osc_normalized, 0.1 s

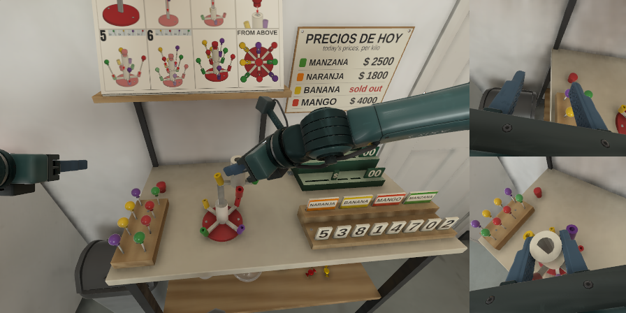R 460 -37 230, 51 58 -64, 74 -67 0, 33. L 485 335 238, 82 -8 -57, -10 -100 0, 60. Base. Head -5 35. Camera 117 -7 499, 81 -7 -58, -8 -100 0

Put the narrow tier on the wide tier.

[-0.008, 0.005, -0.005, 0.000, 0.000, 0.000, 0.54, 0.000, 0.000, 0.000, 0.000, 0.000, 0.000, -0.10, 0.000, 0.000, 0.000, 0.000, 0.000]
